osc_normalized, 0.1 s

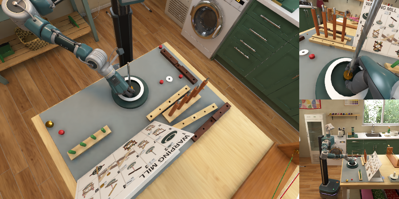R 525 -169 45, -4 41 -91, 99 12 1, 23, tips 9 29 123, 26 67 125, 6 68 125, -10 41 57, -22 41 52. Base. Camera 882 -275 726, -35 24 -91, 40 91 9

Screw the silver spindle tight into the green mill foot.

[0.000, 0.000, 0.000, 0.000, 0.000, 0.000, 0.45, -0.002, -0.008, 0.001, 0.001, 0.012, 0.001, 0.001, 0.006, 0.003, 0.000, 0.000, 0.000, 0.000, 0.000, 0.000, 0.000, 0.000, 0.000]
